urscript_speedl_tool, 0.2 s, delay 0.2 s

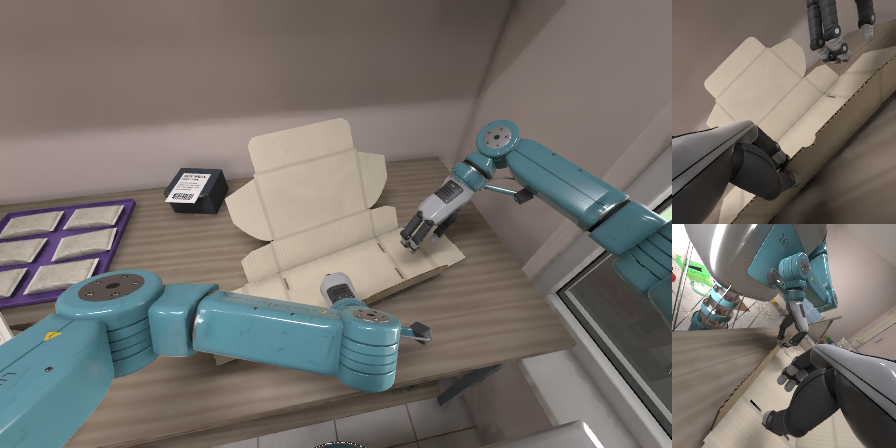R 180 451 359, -12 99 -7, -87 -14 -47, 41, tips 15 19 124, 21 75 126, 4 75 126. L 6 497 234, -4 99 12, 33 13 -93, 0, tips 16 -38 124, 21 -50 125, 5 -49 125. Base. Head -11 48. Camera 556, 0 74 67, 100 0 0

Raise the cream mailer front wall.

speedl(in_tool([0.000, 0.000, 0.000, 0.00, 0.00, 0.00]), a=5) # right
rq_move(147) # right
set_thumb([0.000, 0.000, 0.000]) # right
set_index([0.000, 0.000, 0.000]) # right
set_middle([0.000, 0.000, 0.000]) # right
speedl(in_tool([-0.028, 0.031, -0.004, -0.11, 0.04, 0.32]), a=5) # left
rq_move(255) # left
set_thumb([0.000, 0.000, 0.000]) # left
set_index([0.000, 0.000, 0.000]) # left
set_middle([0.000, 0.000, 0.000]) # left
set_base([0.000, 0.000, 0.00])
set_head([0.00, 0.00])
